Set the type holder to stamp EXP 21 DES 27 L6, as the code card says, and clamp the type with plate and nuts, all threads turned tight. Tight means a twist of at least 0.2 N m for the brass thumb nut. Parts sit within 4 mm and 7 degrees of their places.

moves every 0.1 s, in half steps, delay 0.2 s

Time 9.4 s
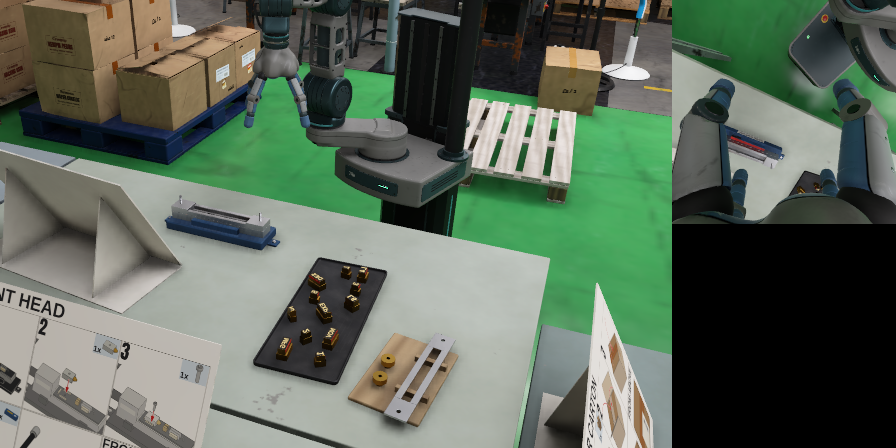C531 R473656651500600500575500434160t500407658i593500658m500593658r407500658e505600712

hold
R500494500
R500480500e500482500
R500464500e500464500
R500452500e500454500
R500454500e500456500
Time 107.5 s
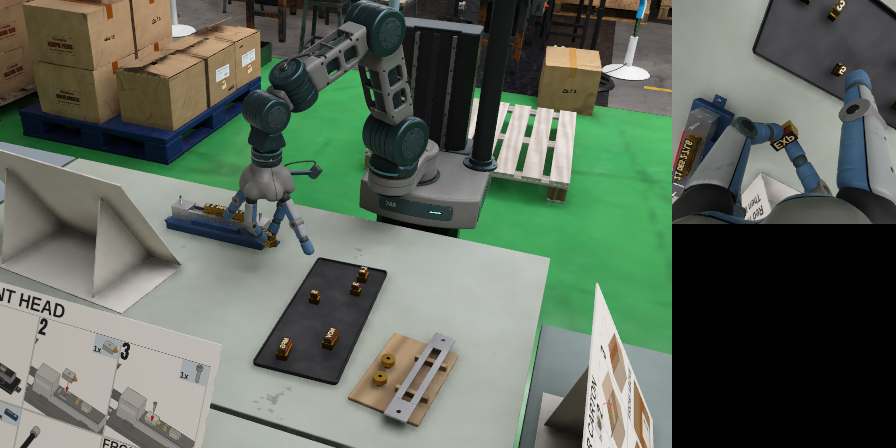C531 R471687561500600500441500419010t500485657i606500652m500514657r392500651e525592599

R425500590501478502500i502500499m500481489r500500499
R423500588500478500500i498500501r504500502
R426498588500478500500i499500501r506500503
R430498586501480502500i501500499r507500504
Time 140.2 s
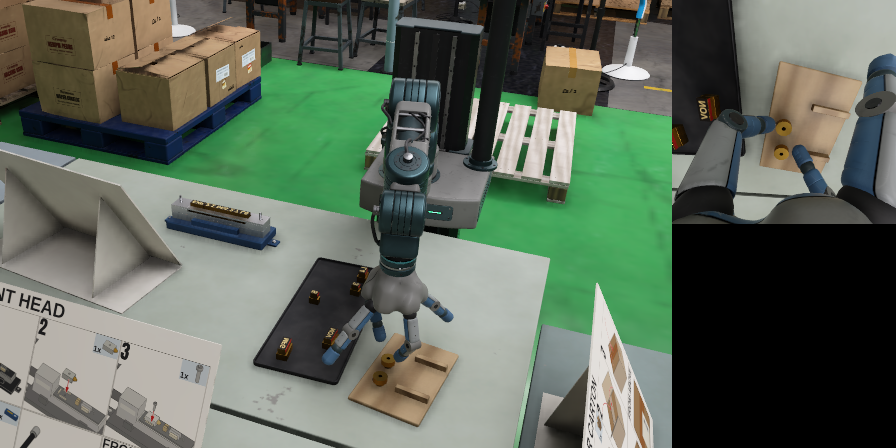C531 R531701488500600500548500412039t500471657i624500638m500529657r376500638e542616557

R500524500
R500516500
hold
hold
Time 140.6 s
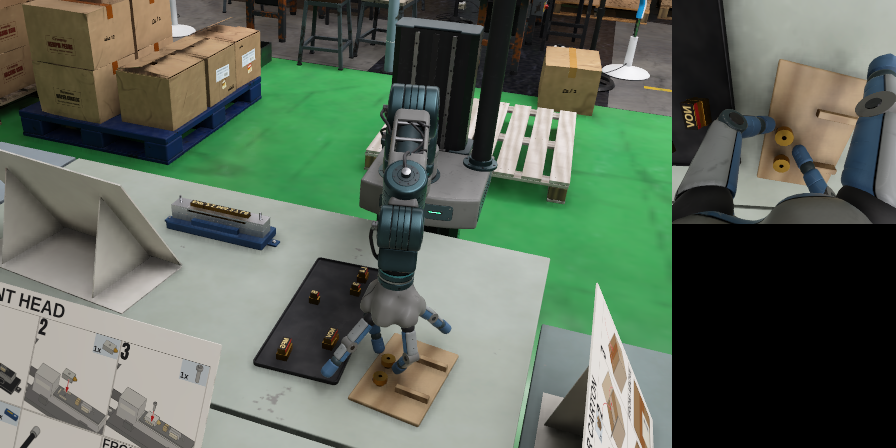C531 R531707488500600500548500412039t500471657i624500638m500529657r376500638e542618556

hold
Rt500505500m500495500
hold
Rt500505500
Rt500505500m500495500
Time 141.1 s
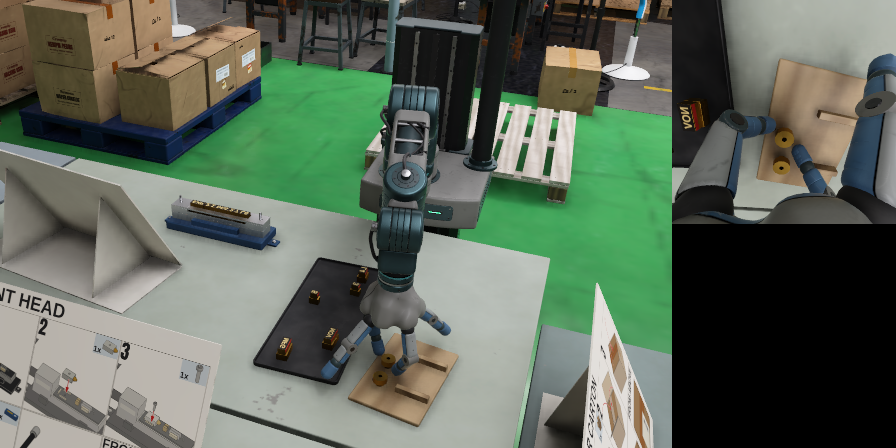C531 R531708488500600500548500412035t500473657i624500638m500527657r376500638e542618555

Rt500505500m500495500
Rt500505500
Rt500505500m500495500
Rt500503498i499500501m500495498
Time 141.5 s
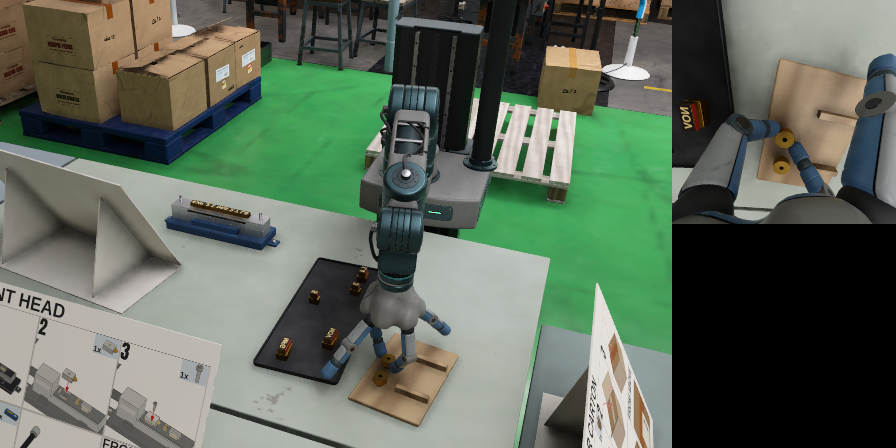C531 R531708488500600500548500412024t500479658i624500638m500522657r376500638e542618555

Rt500508495i495500505m500487493r504500504
Rt500513492i493500506m500479488r507500506
R500494500t500514493i493500506m500478488
R500466500i493500505r507500505
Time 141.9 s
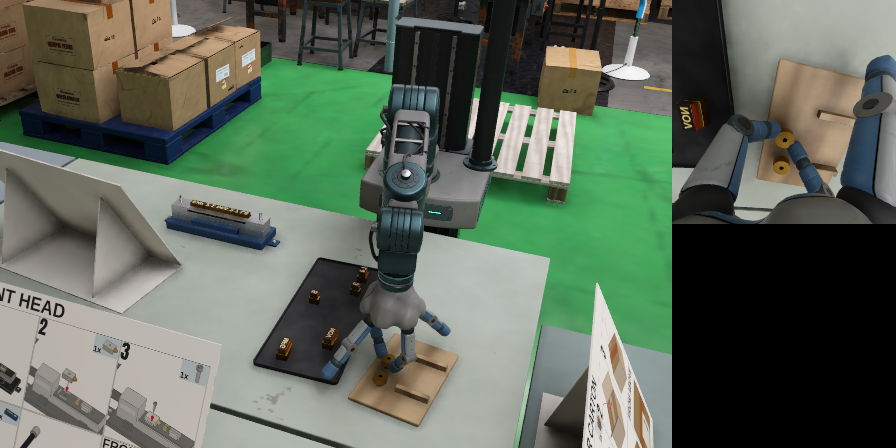C531 R531708488500600500548500412020t500481657i622500640m500520657r378500640e542618555

R499434503i493500505r507500505
R491412515i493500505r507500505
R480406535502498499500i493500505r507500505
R462428563502494499500i493500505r507500505
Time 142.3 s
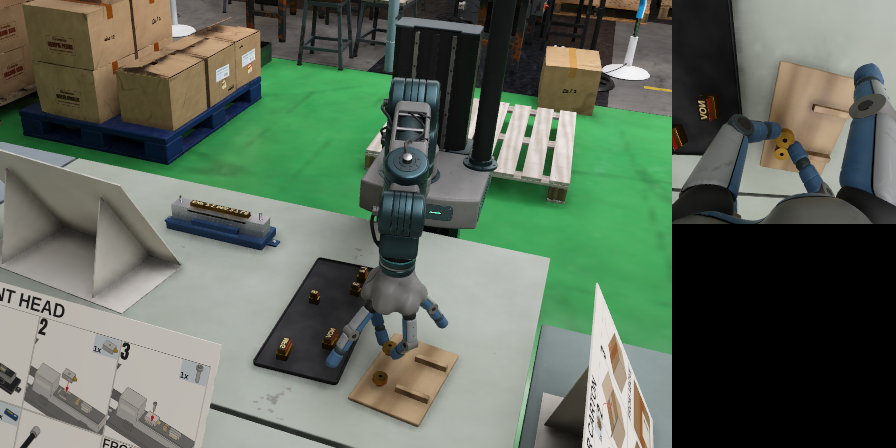C531 R531698489500600500548500412019t500482656i613500647m500520657r386500646e542616557

R448458586502492499500i493500504r507500504e487438568
R442482597503492501500i494500503r507500504e485444572
R441494600503492501500e481452574
R438500602502490499500i495500502r505500503
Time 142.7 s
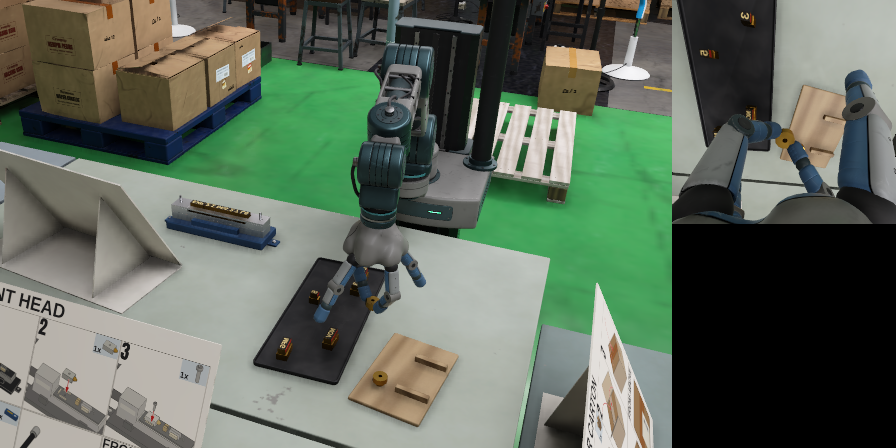C531 R522685503500600500552499414019t500482656i605500652m500520657r395500652e539603569

R438500602502490499500i495500503
R439500601501490502500
R441500600501490502500
R442500602503488501500
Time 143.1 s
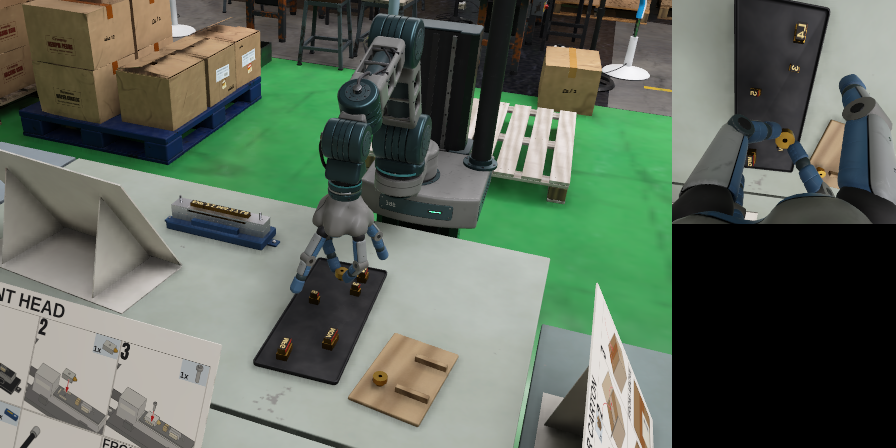C531 R508685525500600500558499419019t500482656i599500655m500520657r400500655e535594586

R440498603503488501500
R439498601502490499500t500512494i501500499r499500499
R439500601502490499500
R439500601503490501500
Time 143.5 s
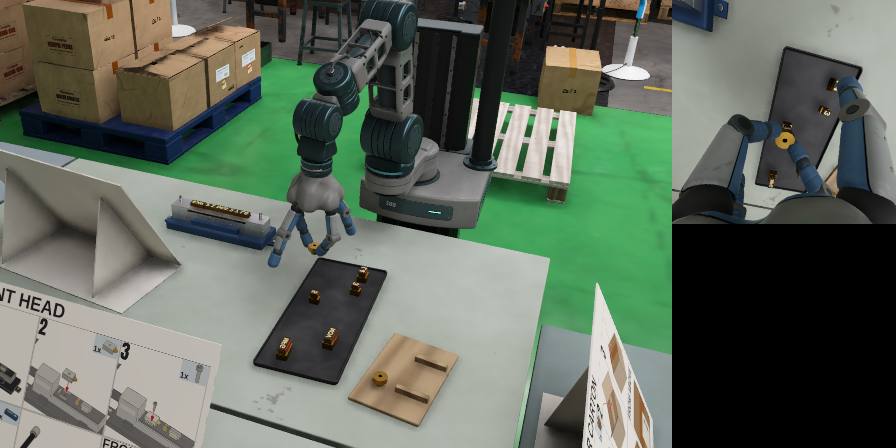C531 R496685548500600499565500424019t500482656i598500656m500520657r401500656e532590601

R441500600503490501500i499500500m500478488r502500501
R442500597502492499500
R443500592502494499500
R449498583501494502500
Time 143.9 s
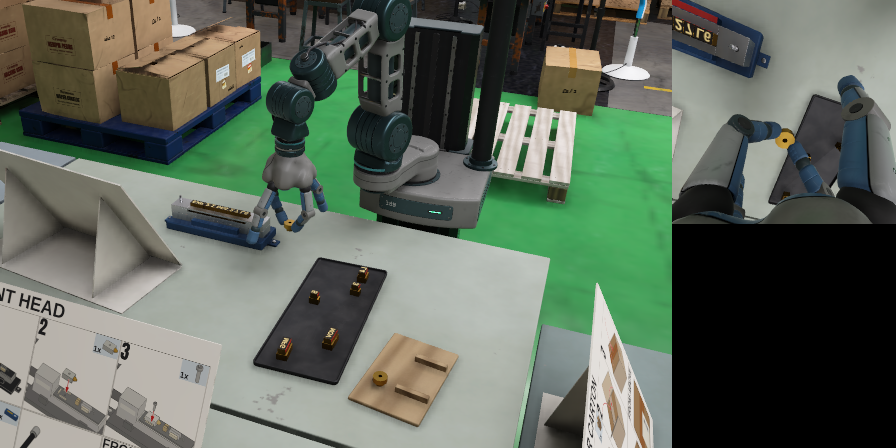C531 R483685570500600500571500429019t500482656i598500655m500520657r401500655e530588614

R456500576501494502500
R461500566
R467502555502498499500
R475504542
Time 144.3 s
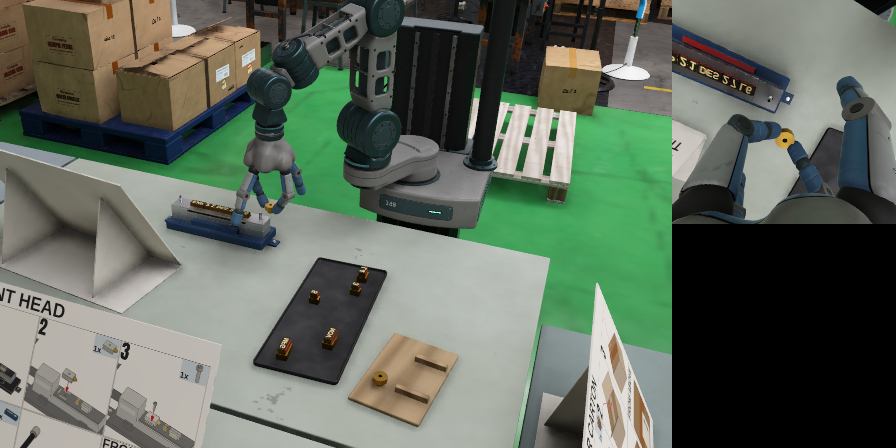C531 R472685588500600500574500433019t500482656i597500656m500520657r402500656e527588622

R482504531501498502500
R489502517
hold
R500500500
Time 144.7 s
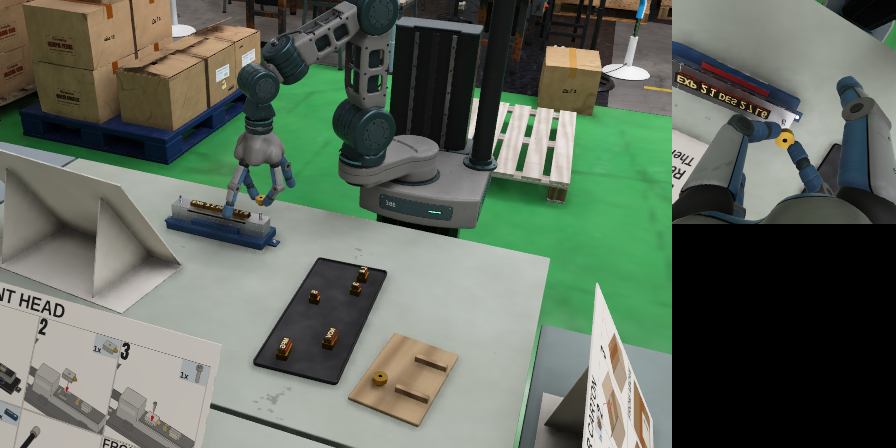C531 R467686596500600500575500434019t500482656i597500656m500520657r402500656e524588625

hold
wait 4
R500510500
R500520500
R500524500
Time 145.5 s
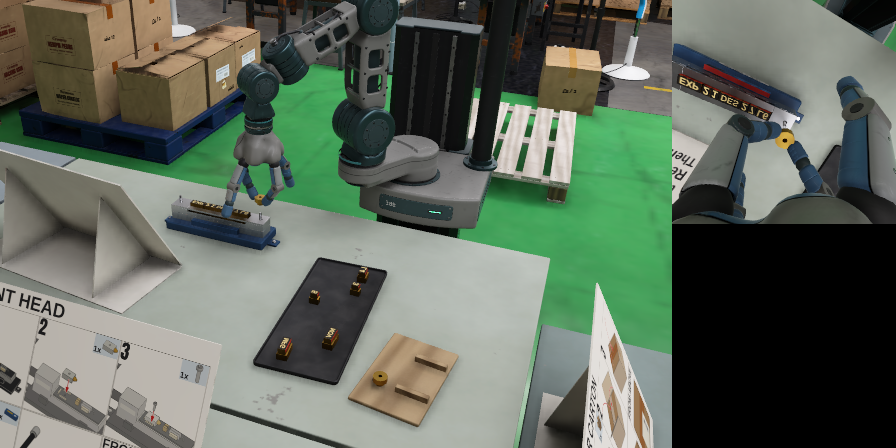C531 R467686596500600500575501434019t500482656i597500656m500520657r402500656e524588626

R500520500
R500516500
R500512500
R500514500
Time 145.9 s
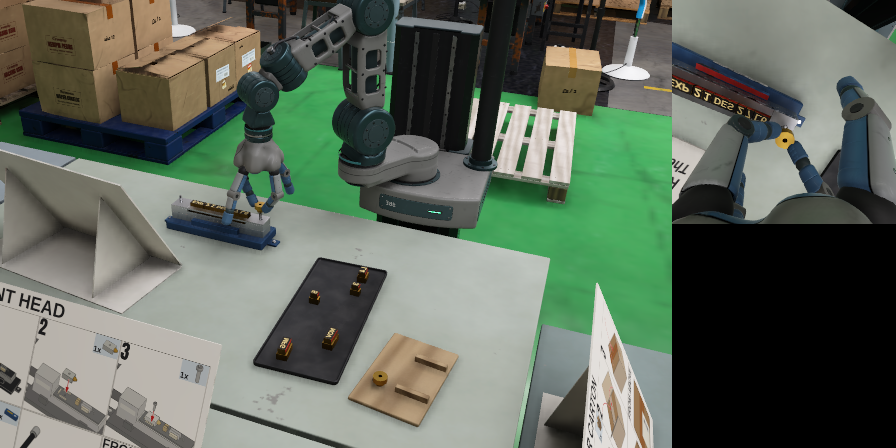C531 R467691596500600501575501434019t500482656i597500656m500520657r402500656e522588624

R500514500
R500512500
R500510500500504500500
R500506500500520500500
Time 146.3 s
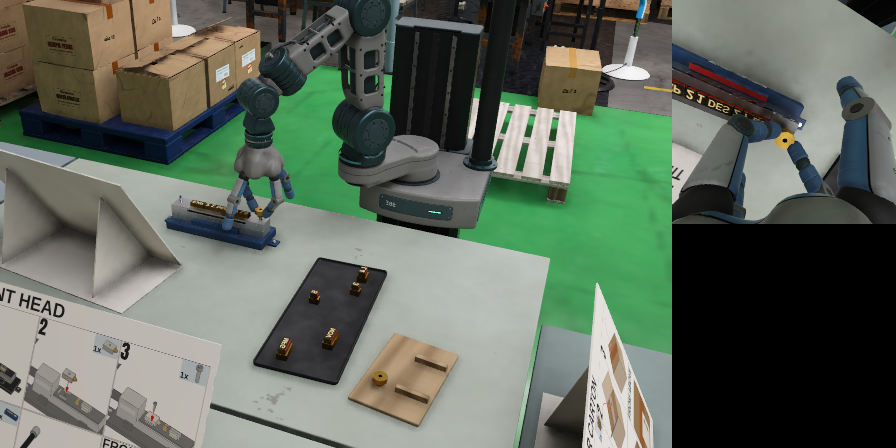C531 R467694596500600501575501434019t500482656i597500656m500520657r402500656e520588624

R501502502500540500500
R501502502500564500500
R500502500500584500500
R500500500500592500500
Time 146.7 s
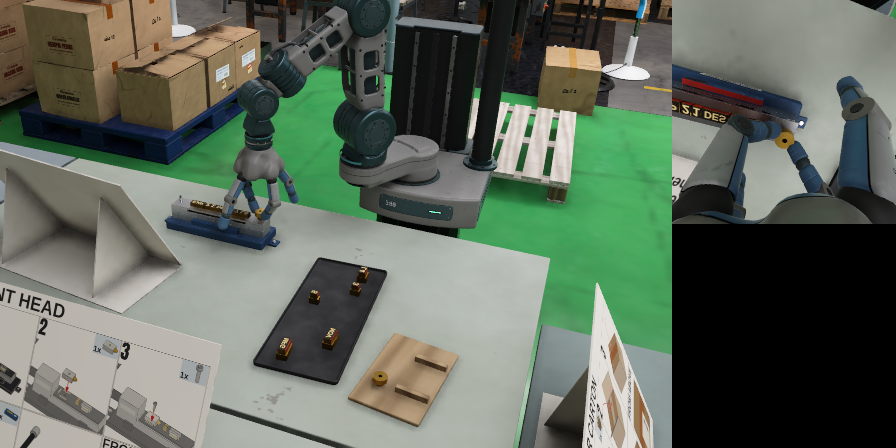C531 R467695596500600500559500419018t500482656i597500656m500519657r402500656e520588623

R500500500500592500500
R500502500500592500500
R500502500500586500500
R500502500500554500500
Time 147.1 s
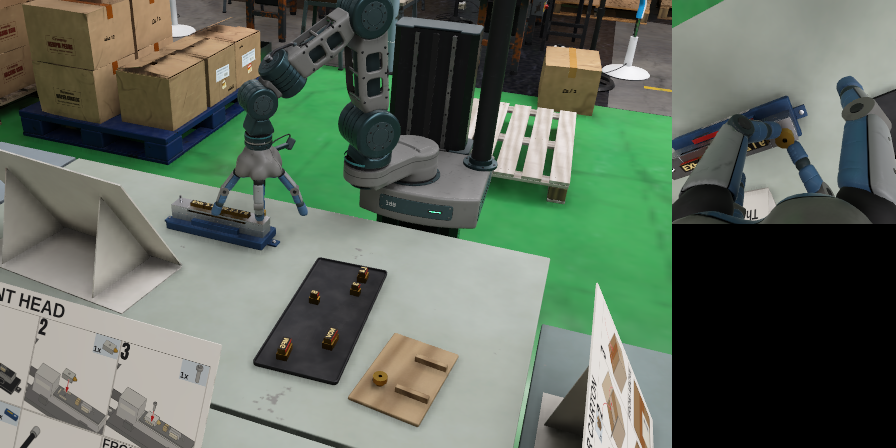C531 R467695596500600500495500400018t500482656i597500656m500519656r402500656e521588620

hold
hold
hold
hold
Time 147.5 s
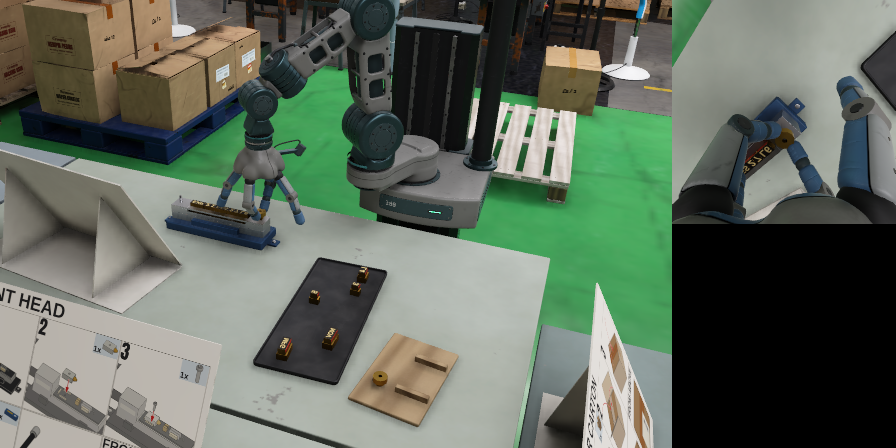C531 R467695596500600500463500407018t500482656i597500656m500519656r402500656e522588618

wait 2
R497502495t500506497m500489494
R496502491t500501500m500501500
R494500487t500498500m500503500
R494500483t500497500m500505501
R494502483t500492499i508500496m500511501r493500496
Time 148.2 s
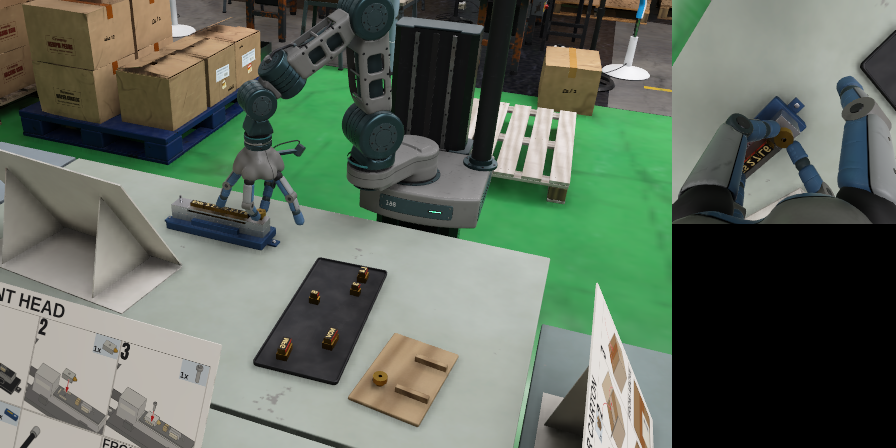C531 R466695596500600500463501407021t500479657i597500656m500519656r402500656e521589617

R494502483t500480498i517500490m500522501r485500491
R494502483t500467497i518500489m500532501r482500488
R496500486t500459496i517500488m500535500r486500490
R495498489t500477500i512500491r489500492
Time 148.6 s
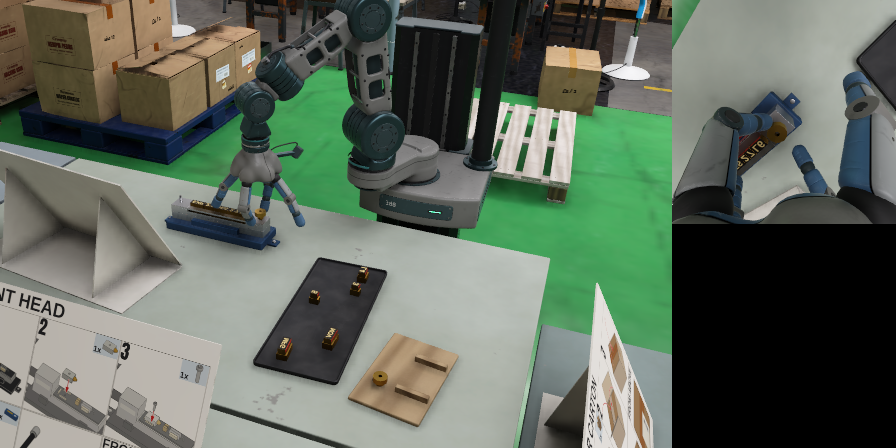C531 R465695593500600500463500407054t500461657i608500650m500534657r393500651e520589616

R495498489t500494501
R495500489t500504502i505500496r495500496
R497500488t500504501r496500497
R497500488r497500497
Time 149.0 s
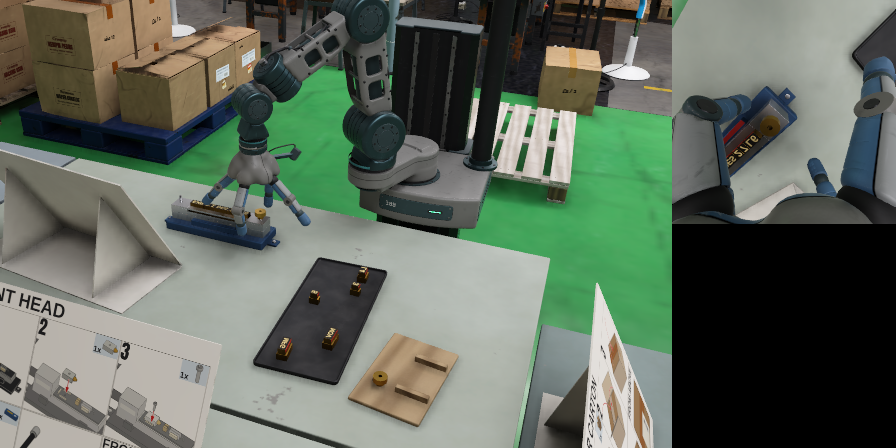C531 R464695590500600500463500407112t500433657i622500640m500563657r380500641e519589615

R495500489
R494500487
R495500482
R507500474
